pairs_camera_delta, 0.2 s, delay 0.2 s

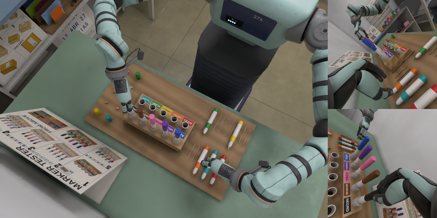R -118 -19 774, -2 37 93, 16 92 -36, 13, tips 13 26 105, 18 51 105, 3 52 106. L 162 195 787, -13 25 96, 86 52 -2, 27, tips 12 -19 105, 17 -59 105, 3 -59 105. Base. Camera 922, -2 -34 -94

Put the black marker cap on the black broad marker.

R: position x=+0 y=+0 z=+0 grip=+4 thumb thumb_x=+0 thumb_y=-3 thumb_z=+0 index index_x=+0 index_y=+2 index_z=+0 middle middle_x=+0 middle_y=+2 middle_z=+0 | L: position x=+0 y=+0 z=+0 grip=-1 thumb thumb_x=+0 thumb_y=+0 thumb_z=+0 middle middle_x=+0 middle_y=+0 middle_z=+0 | base forward=+0 left=+0 turn_left=+0.0
